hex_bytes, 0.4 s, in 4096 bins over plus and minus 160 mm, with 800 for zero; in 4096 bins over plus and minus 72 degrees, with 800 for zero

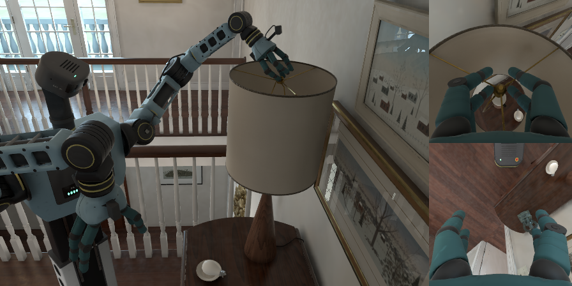R -203 499 458, 0 100 0, 68 0 73, 112, tips 19 -66 131, 19 66 131, -19 66 131, -19 -66 131. L 234 346 1047, 66 65 -38, -49 -1 -87, 24, tips 19 20 131, 19 -20 131, -19 -20 131, -19 20 131. Camera 1973, 1 51 86, 100 -1 0

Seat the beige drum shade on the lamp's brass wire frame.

8008008008008008000008008008008008008008008008008008008008008007F87FE7FE806CC480080080080080E8018008197FF8007F17FC
